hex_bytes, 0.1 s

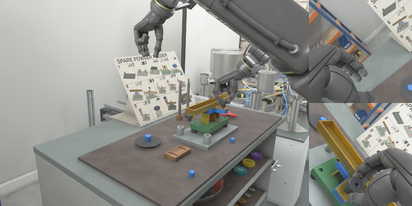R 243 252 872, -5 100 2, -91 -5 41, 18, tips 12 24 104, 21 56 105, 6 54 105, -8 34 48, -18 34 43. L -11 76 747, 0 100 0, 75 0 -66, 25, tips 13 -21 105, 20 -58 105, 5 -58 105, -8 -34 56, -18 -33 50. Base. Camera 397, 0 29 96, 100 0 0

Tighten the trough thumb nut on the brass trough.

800800800800800800F6B8008008008008008008008008007F480C7F17FD80D7F2800800800800800800B05800800800800800800800800800800800800800800800800800800
